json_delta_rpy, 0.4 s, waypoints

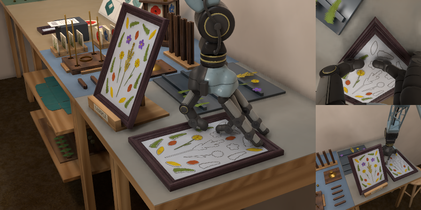R 706 -134 8, -1 0 -100, 69 -73 -1, 19, tips 0 -22 157, 30 122 160, 0 20 160, -30 122 160. Camera 252 -1013 560, 30 85 -44, 93 -36 -4

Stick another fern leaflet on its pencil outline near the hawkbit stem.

{"arm": {"position": {"x": 2.2, "y": 3.4, "z": 7.8}, "rotation": {"roll": 0.0, "pitch": 0.0, "yaw": -1.0}, "thumb": {"thumb_x": 0.0, "thumb_y": -0.2, "thumb_z": 0.1}, "index": {"index_x": 0.0, "index_y": 4.4, "index_z": -4.3}, "middle": {"middle_x": 0.0, "middle_y": 0.1, "middle_z": 0.2}, "ring": {"ring_x": 0.0, "ring_y": 4.1, "ring_z": -3.9}}}
